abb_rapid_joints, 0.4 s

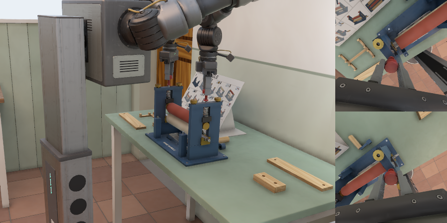R joints 118 24 -118 136 -62 7 47, 385 -180 285, 0 0 -100, -50 -87 0, 31. L joints 116 18 -116 122 -63 12 -46, 434 136 287, 0 0 -100, -84 -54 0, 31. Torso joints 838. Base. Camera -541 -1205 582, 57 78 -27, 81 -58 3
T_ROB_R: MoveAbsJ [117.8,24.2,-117.9,135.6,-61.5,6.9,46.6], vmax, fine, tool0;
T_ROB_R: g_MoveTo 30.6;
T_ROB_L: MoveAbsJ [115.5,17.9,-116.0,122.1,-62.8,11.6,-46.2], vmax, fine, tool0;
T_ROB_L: g_MoveTo 30.7;
Set_torso [837.9];
Set_base [0.0,0.0,0.0];

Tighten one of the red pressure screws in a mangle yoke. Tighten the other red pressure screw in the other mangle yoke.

T_ROB_R: MoveAbsJ [118.1,24.8,-118.7,135.8,-60.5,6.3,98.5], vmax, fine, tool0;
T_ROB_R: g_MoveTo 18.7;
T_ROB_L: MoveAbsJ [116.9,17.1,-118.4,122.1,-59.9,11.7,-99.0], vmax, fine, tool0;
T_ROB_L: g_MoveTo 18.5;
